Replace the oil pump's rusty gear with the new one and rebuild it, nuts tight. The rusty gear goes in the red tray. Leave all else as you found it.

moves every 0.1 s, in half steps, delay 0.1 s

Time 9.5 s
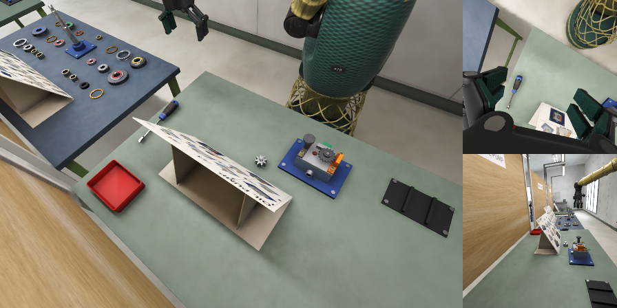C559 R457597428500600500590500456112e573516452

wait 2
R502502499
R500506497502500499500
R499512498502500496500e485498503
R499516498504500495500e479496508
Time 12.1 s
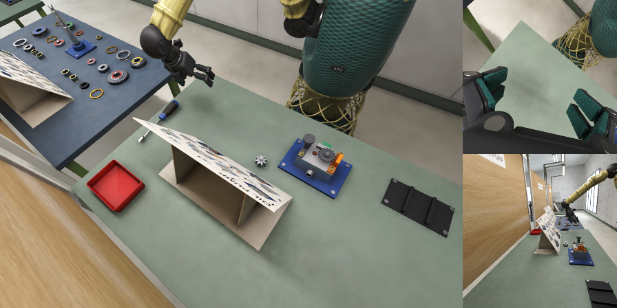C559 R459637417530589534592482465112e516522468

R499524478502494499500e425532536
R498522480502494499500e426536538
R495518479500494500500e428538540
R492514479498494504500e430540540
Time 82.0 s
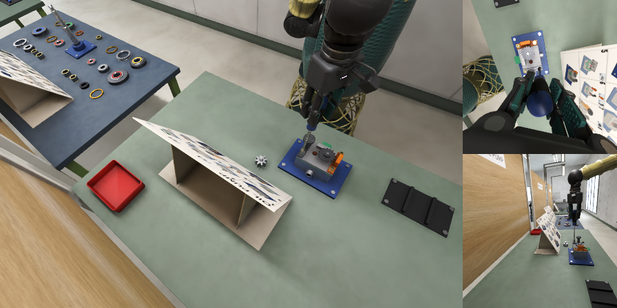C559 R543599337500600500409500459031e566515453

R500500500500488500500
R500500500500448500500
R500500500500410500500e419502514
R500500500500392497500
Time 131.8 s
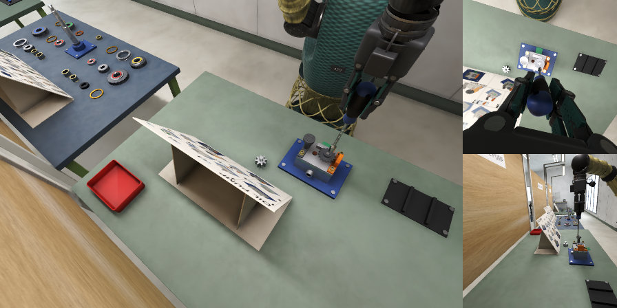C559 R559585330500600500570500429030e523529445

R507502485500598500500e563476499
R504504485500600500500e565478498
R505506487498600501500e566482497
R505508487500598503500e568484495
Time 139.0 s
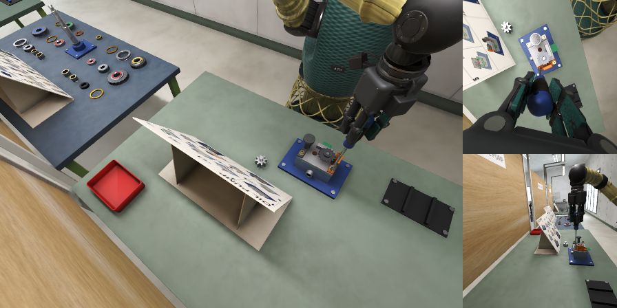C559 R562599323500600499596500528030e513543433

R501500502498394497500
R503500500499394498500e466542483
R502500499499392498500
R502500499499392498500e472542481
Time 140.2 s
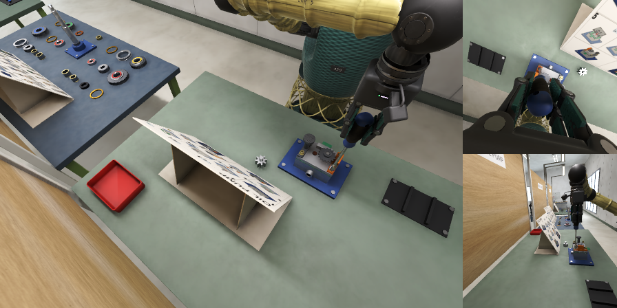C559 R562599323501600500409500542030e498567422

R502500499498394497500e487534485
R503500500498394497500e488536484
R503500500498400497500
R503500500499438498500e494520492
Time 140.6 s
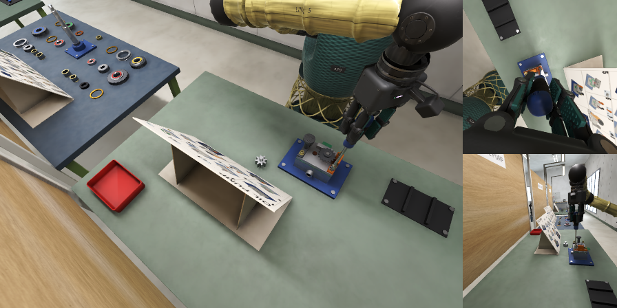C559 R562599323501600500406501465030e496574418

R503500500499478498500
hold
hold
R502500499499500498511
hold
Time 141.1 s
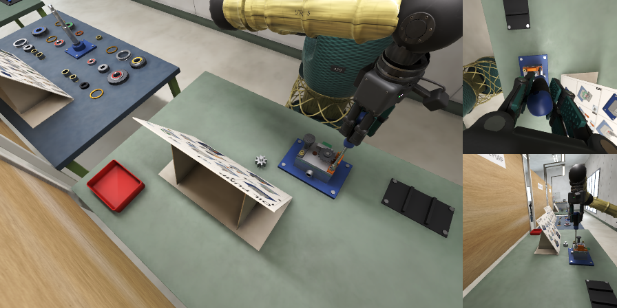C559 R562599323501600499415500448030e495576417

hold
hold
R500500500500500500500
R500500500501500502500
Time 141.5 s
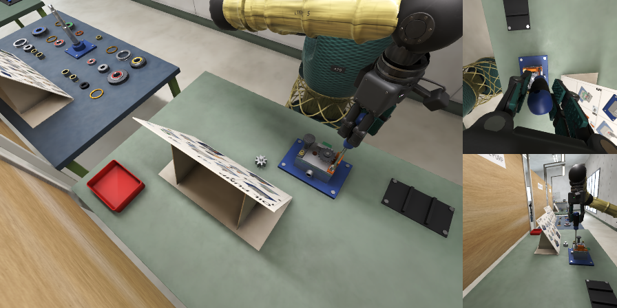C559 R562599323501600499415501448041e495576417

R500498500501508502500
R500498500501544502500e505488504
R500500500500584500500
R502500499500602500500e506472515
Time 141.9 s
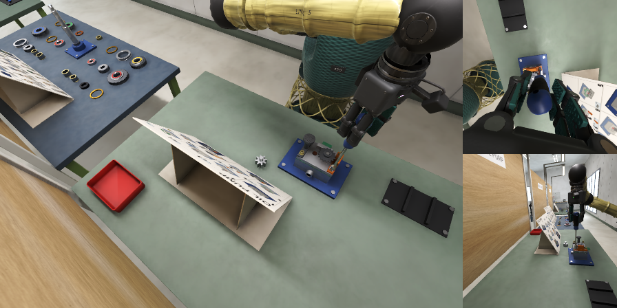C559 R562599323500600500408500460041e496575417

R501498502500604500500
R501500502500604500500e508470514
R501498502500606500500
R502498499499606498500e510470515
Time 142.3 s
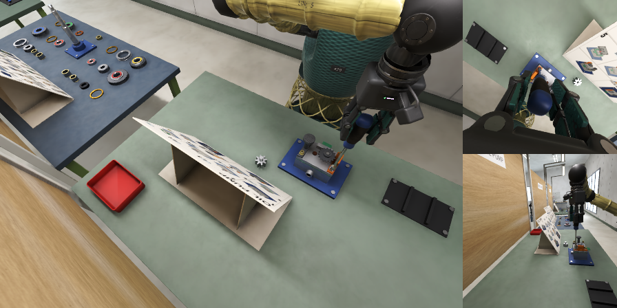C559 R562599323500600500407500536041e497568420

R502498499499606498500
R500500500500606500500e514468517
R501498502500606500500
R501498502500606500500e517466517
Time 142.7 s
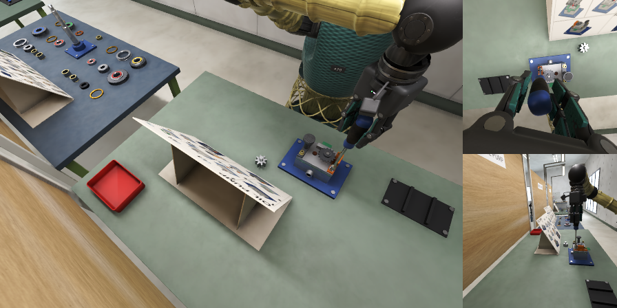C559 R562599323500600500461500592041e500561424

R500500500500608500500
R500500500500610500500e522464516
R500498500500610500500
R500500500500610500500e528462519
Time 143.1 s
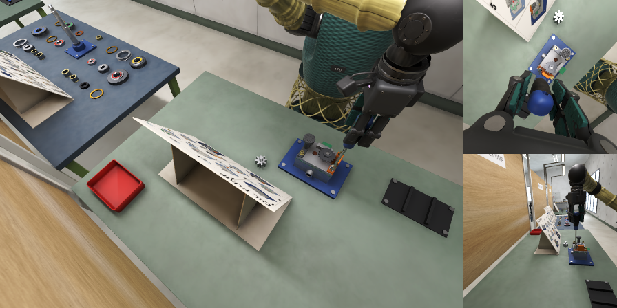C559 R562599322500600500541500591041e505553428

R502500499499612498500
R500500500500612500500e533462518
R501498502500610500500
R503500500500610500500e540462518
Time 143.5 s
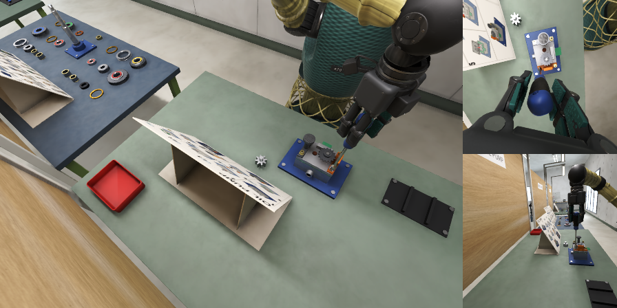C559 R562599323500600500595500531041e512545432

R501498502500610500500
R500498500500612500500e547462518
R500498500500612500500
R500500500500610500500e555464515
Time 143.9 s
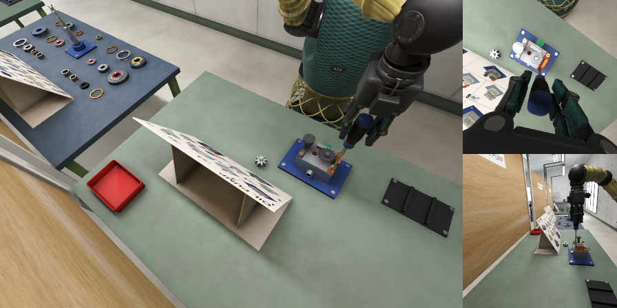C559 R562599323500600500586499450041e521536436

R500500500500610500500
R500500500500610500500e561468513
R500498500500610500500
R500500500500612500500e569474510
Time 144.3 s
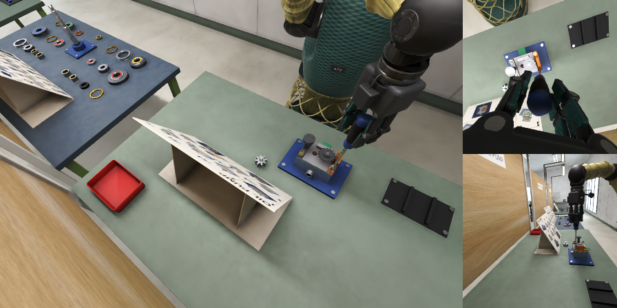C559 R562599323501600500521500402041e534529439

R501500502501612502500
R501500502501610502500e575480505
R502500499500610500500
R500500500500586500500
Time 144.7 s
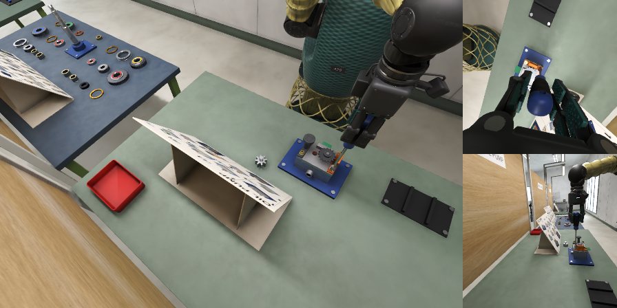C559 R562599323500600500441500419041e550523441

R500498500500540500500
R500500500498510501500
hold
hold
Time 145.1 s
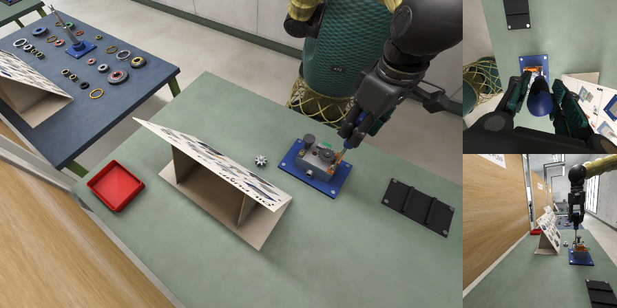C559 R562599322501600499414500448041e558522442

hold
R500498500500498500460
R500498500500498500460
R500500500500500500461
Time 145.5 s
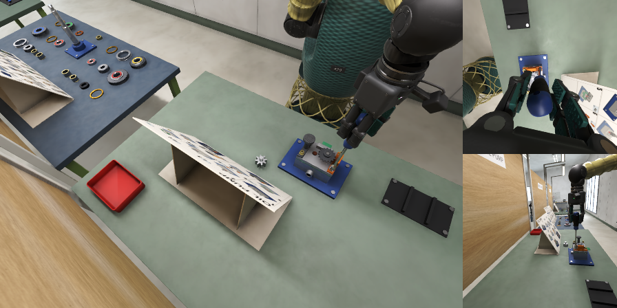C559 R562599323500600499415500448039e558522442

hold
R500500500500476500500e474504499
R500500500500430500500
R500500500500400500500e425514495
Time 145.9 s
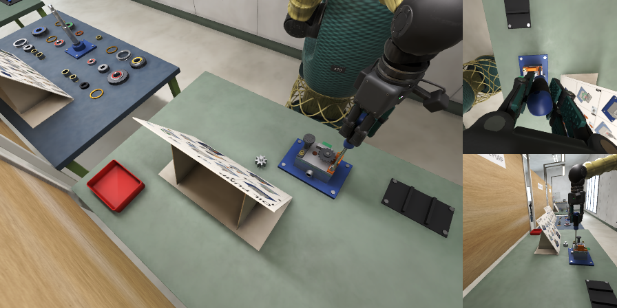C559 R562599323500600499419500442031e556522442

R500500500502390499500
R500500500502388499500e420524491
R500500500499390498500
R500500500500390497500e426532489
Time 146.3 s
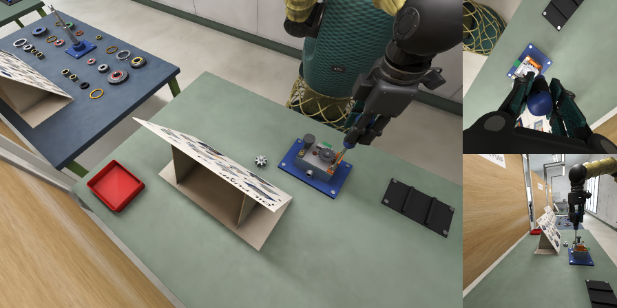C559 R562599322499600500484500401030e541526440

R500500500500390497500
R500500500502390499500e433538486
R501500502500388500500
R501498502500388497500e441540483
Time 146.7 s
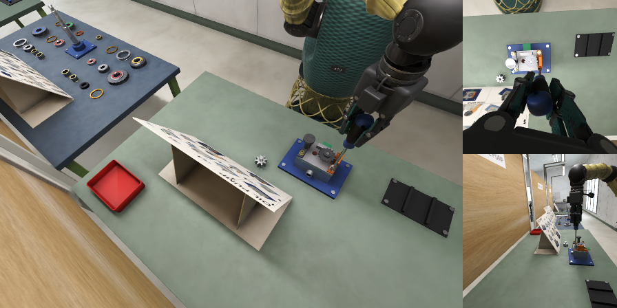C559 R562599322499600500563500422030e527533437

R500498500502390499500
R500500500502390499500e452542481
R501500502500390500500
R500500500500390500500e457544481
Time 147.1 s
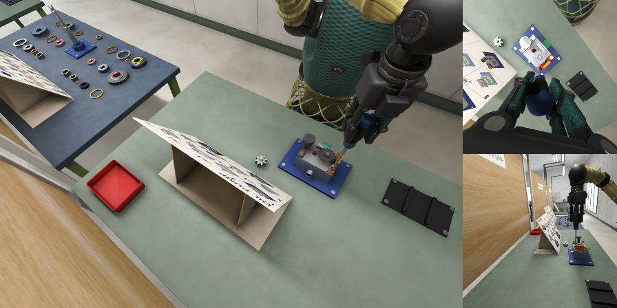C559 R562599322500600500600500495030e515541434

R500500500502390499500
R500500500502388499500e465542478
R500500500500388500500
R500500500500390500500e472542481
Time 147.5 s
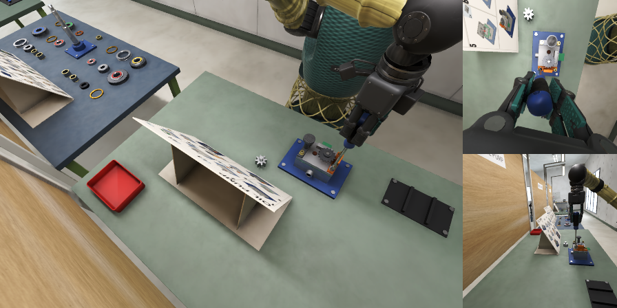C559 R562599322500600500571500571030e507550430

R500500500500390500500
R500500500500390500500e477540482
R501500502500392500500
R500500500500394500500e480536482
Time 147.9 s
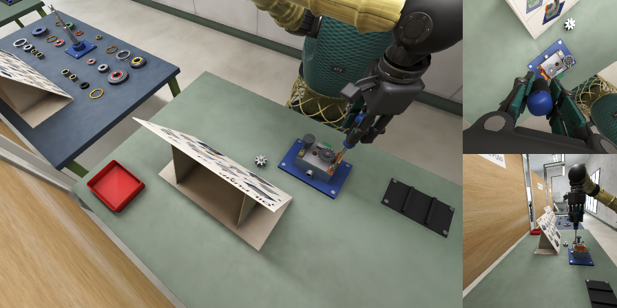C559 R562599323500600500495500600030e502558425

R500500500500394500500
R502500499500394500500e486536483
R503500500498396501500
R501500502500394500500e488534484
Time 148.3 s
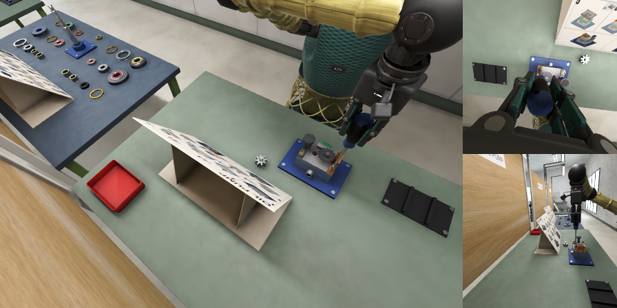C559 R562599323500600500425500566030e498566422

R500500500500394500500
R500500500500394500500e491532484
R500500500500394500500
R500500500500402500500e494530485
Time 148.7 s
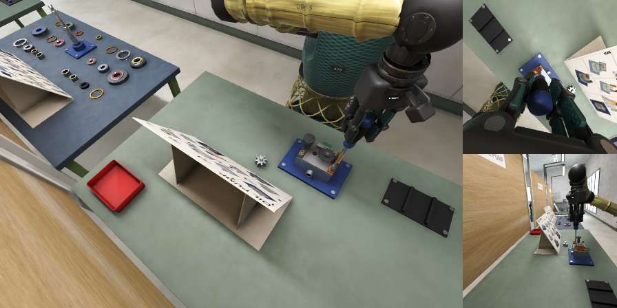C559 R562599323500600500400500492030e496573418

R500500500500440500500
R500500500498478501500
hold
hold
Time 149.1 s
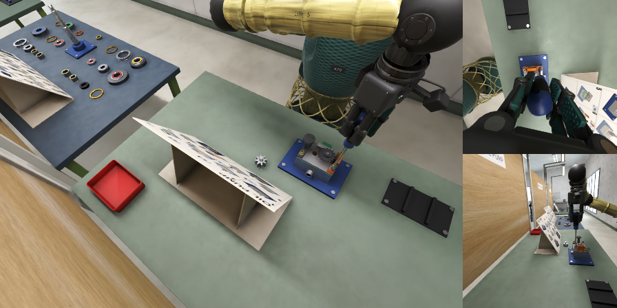C559 R562599323501600500415501448030e495577417

R502500499500500500511
hold
hold
hold
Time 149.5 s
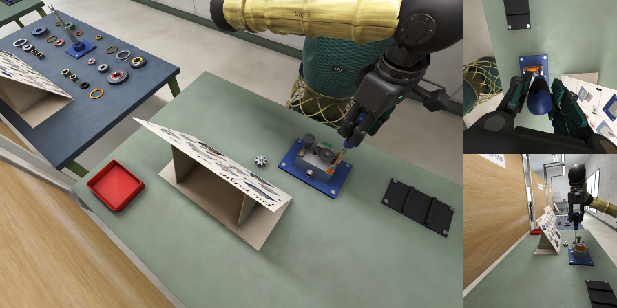C559 R562599322501600500415501448042e495577416

R500500500498508501500
R500500500500544500500e502488506
R500498500500584500500e504480509
R500498500500602500500
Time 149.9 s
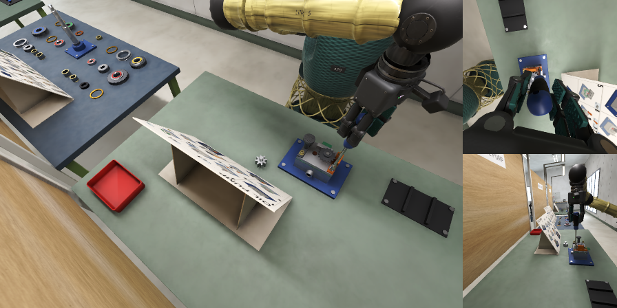C559 R562599323501600500408500460041e495575417

R501500502500606500500e508470514
R501498502500606500500
R500500500500606500500e510470515
R502498499499606498500
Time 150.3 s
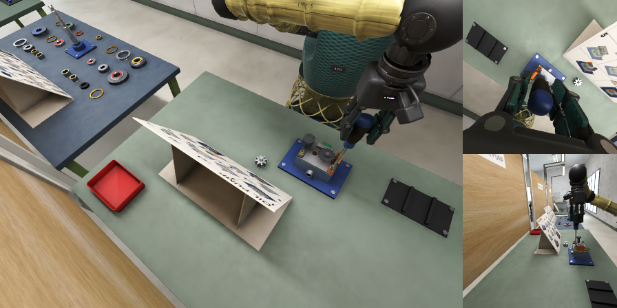C559 R562599323500600500407500537041e497569420

R502500499499606498500e512468516
R501498502500606500500
R501500502500604500500e516468516
R500498500500606500500
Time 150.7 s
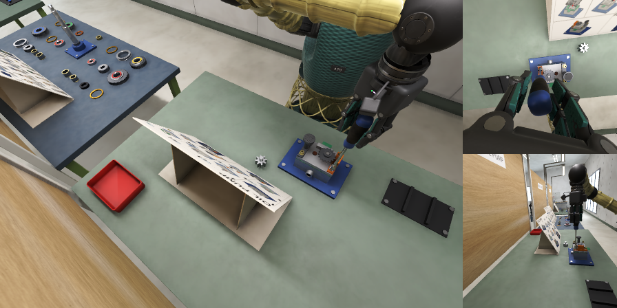C559 R562599323500600500462500592041e500561424

R500500500502608499500e519466516
R500498500499610498500
R500500500500610500500e523462518
R501498502500610500500
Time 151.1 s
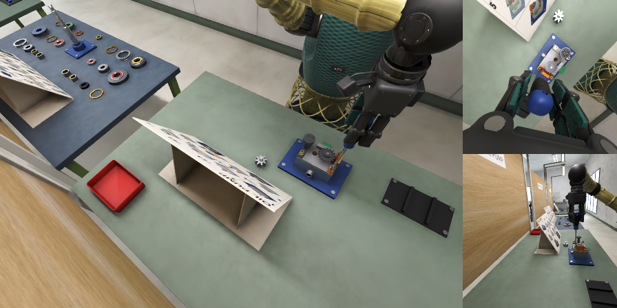C559 R562599322500600500541500591041e504554428

R502500499500612500500e530462518
R501500502500612500500
R500500500500610500500e536462519
R500498500500610500500
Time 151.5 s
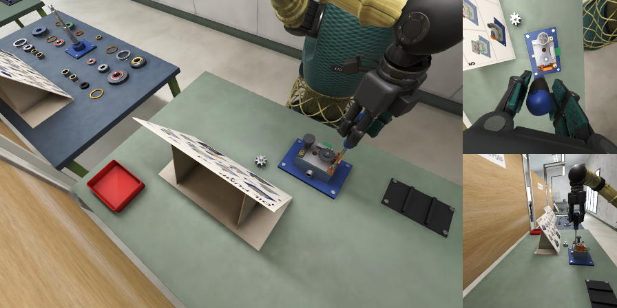C559 R562599323500600500595500531041e511545432

R500498500500610500500e542462517
R500498500500610500500
R500500500500612500500e549464517
R501500502500612500500
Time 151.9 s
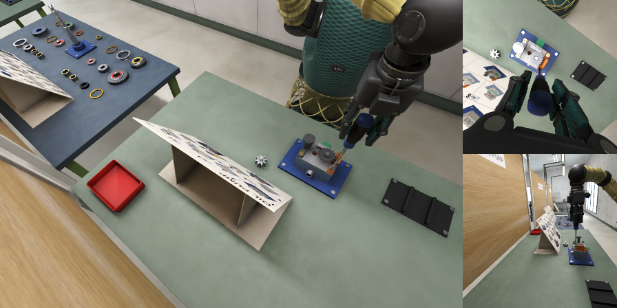C559 R562599323500600500587500450041e520537436

R501500502500610500500e558466515
R500498500500610500500
R502500499500610500500e564470511
R500500500501612502500
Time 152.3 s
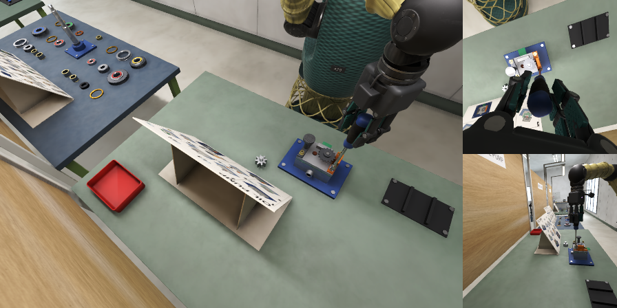C559 R562599323501600500521499402041e533529439

R500500500500612500500e570474509
R500498500500610500500
R500500500500610500500e575482505
R500500500501586502500
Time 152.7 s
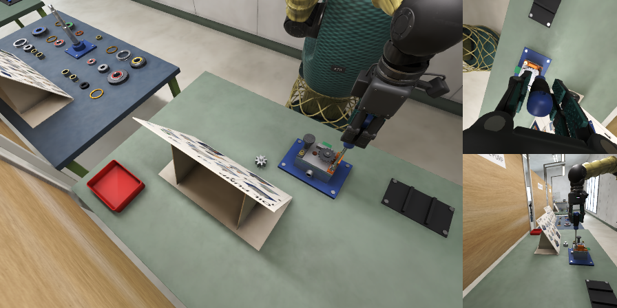C559 R562599323501600500441500419041e548524441

R501500502501542502500
hold
hold
R502498499498498501460
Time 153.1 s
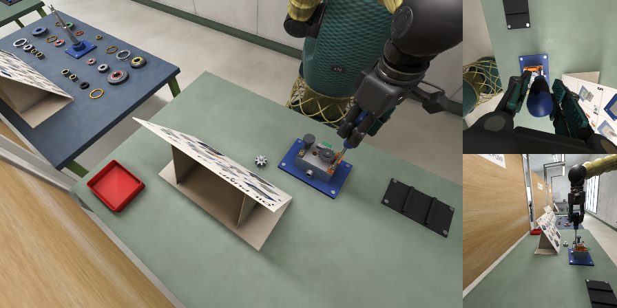C559 R562599323500600500414500449041e557522441

R502498499498498501460
R500500500500500500460
hold
R500500500500492500500
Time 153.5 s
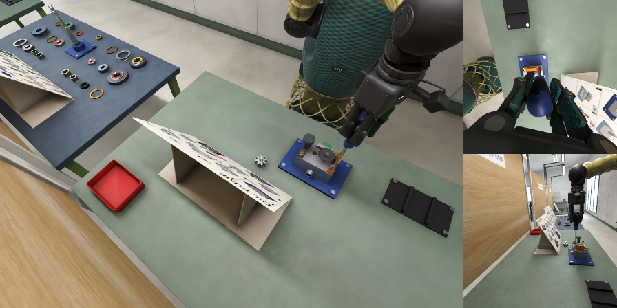C559 R562599322500600499415500448031e557522442

R501500502500452500500e460506499
R501500502500412500500
R497500500500394497500e418520492
R499500498500390497500
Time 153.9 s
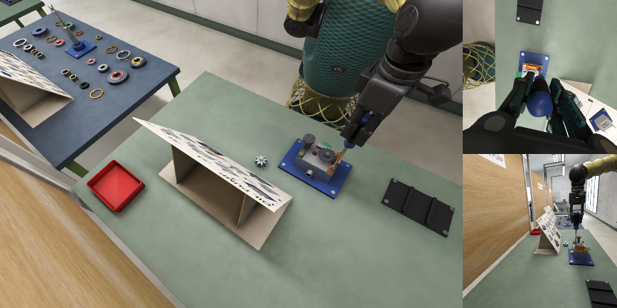C559 R562599323499600499437499422031e550523441

R502500499500388497500e420528488
R503500500500388500500
R501500502500390497500e427534488
R500500500500390497500
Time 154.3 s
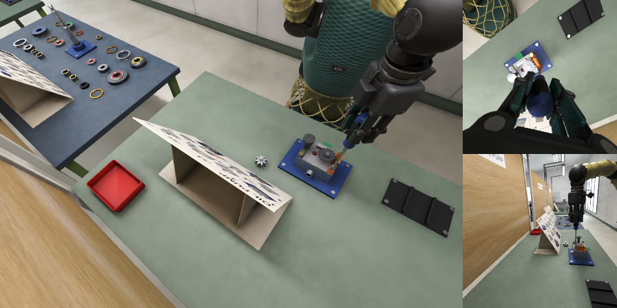C559 R562599322499600499516500401031e535528439

R500500500502390499500e434540483
R500498500502390499500
R500498500502388499500e446542482
R501500502502388499500
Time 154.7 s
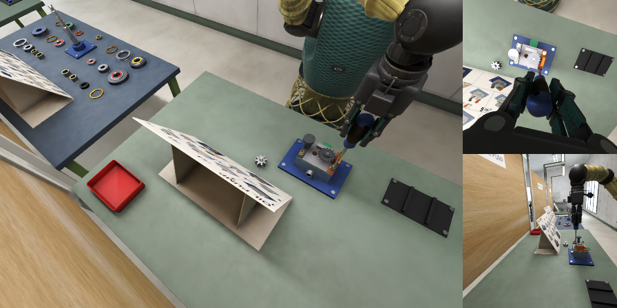C559 R562599322499600499584500445031e521536436

R500500503502390499500e453542482
R501500502500390500500
R500500500502390499500e462544481
R500500500500390500500
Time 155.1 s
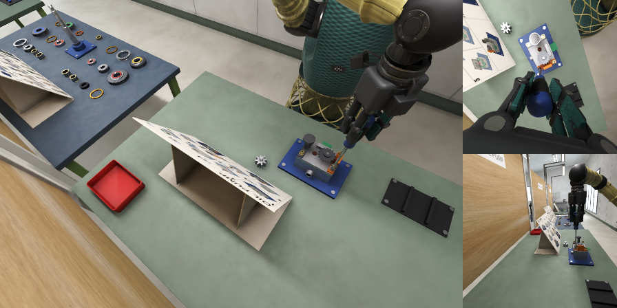C559 R562599323500600499597500526031e511545432

R500500500500390500500e469542481
R500500500500388500500
R500500500500388500500e473540480
R500500500498390501500
